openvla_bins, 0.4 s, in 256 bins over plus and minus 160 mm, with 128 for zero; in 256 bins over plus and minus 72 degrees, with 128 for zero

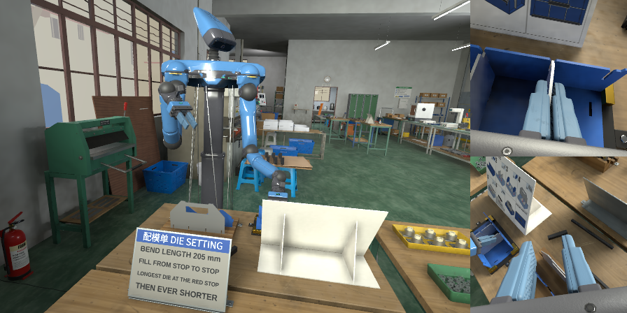R -189 -133 1120, 53 76 -37, -69 14 -71, 32. L 196 286 1256, -15 80 -59, -98 -7 16, 7. Base. Camera 1484, 4 -97 -22

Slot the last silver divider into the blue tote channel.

128 128 128 128 128 128 86 128 135 130 128 128 128 0 128 128 128
